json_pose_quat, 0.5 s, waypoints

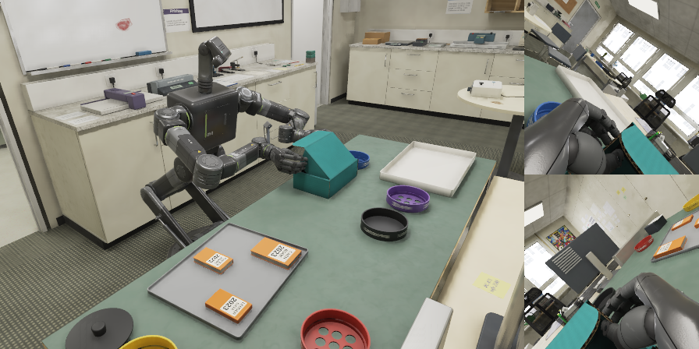R 571 -6 127, 90 41 -12, 42 -90 10, 1, tips 15 39 123, 21 56 126, 4 55 125, -13 56 121, -28 56 109. L 568 205 128, 90 -41 -12, -43 -90 -12, 14, tips 15 -34 123, 22 -63 125, 4 -61 125, -13 -63 121, -27 -65 109. Base. Camera 1223 -1035 654, -58 69 -43, 78 63 -3
{"right": {"position": [0.571, -0.006, 0.127], "rotation": [0.107, -0.720, -0.197, -0.656], "gripper": 0.001, "thumb": [0.015, 0.039, 0.123], "index": [0.021, 0.056, 0.126], "middle": [0.004, 0.055, 0.125], "ring": [-0.013, 0.056, 0.121], "little": [-0.028, 0.056, 0.109]}, "left": {"position": [0.568, 0.205, 0.128], "rotation": [0.103, 0.722, -0.202, 0.654], "gripper": 0.014, "thumb": [0.015, -0.034, 0.123], "index": [0.022, -0.063, 0.125], "middle": [0.004, -0.061, 0.125], "ring": [-0.013, -0.063, 0.121], "little": [-0.027, -0.065, 0.109]}, "base": [0.000, 0.000, 0.000]}

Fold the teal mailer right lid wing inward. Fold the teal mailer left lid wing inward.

{"right": {"position": [0.572, -0.004, 0.124], "rotation": [0.108, -0.724, -0.202, -0.651], "gripper": 0.000, "thumb": [0.016, 0.048, 0.120], "index": [0.020, 0.047, 0.122], "middle": [0.004, 0.052, 0.124], "little": [-0.027, 0.056, 0.109]}, "left": {"position": [0.551, 0.209, 0.122], "rotation": [0.117, 0.721, -0.217, 0.648], "gripper": 0.023, "thumb": [0.015, -0.028, 0.124], "index": [0.020, -0.067, 0.125], "middle": [0.004, -0.066, 0.125], "ring": [-0.013, -0.066, 0.122], "little": [-0.027, -0.069, 0.109]}, "base": [0.000, 0.000, 0.001]}
